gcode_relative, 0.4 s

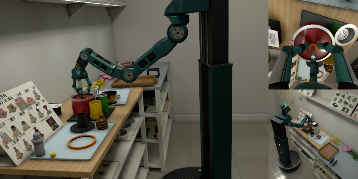R 640 -116 919, 0 0 -100, -86 51 0, 31, tips 0 -23 153, 20 12 152, -21 12 152. Base. Camera 405 1396 1320, -5 -96 -26, -99 7 -9

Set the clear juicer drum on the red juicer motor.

G91 G1 X0.3 Y-11.6 Z41.6 A0.0 B-0.1 C-2.0 S66.3
M100 (thumb) 0.0 -19.9 0.2
M100 (index) 15.8 9.6 0.0
M100 (middle) -16.7 9.6 0.0
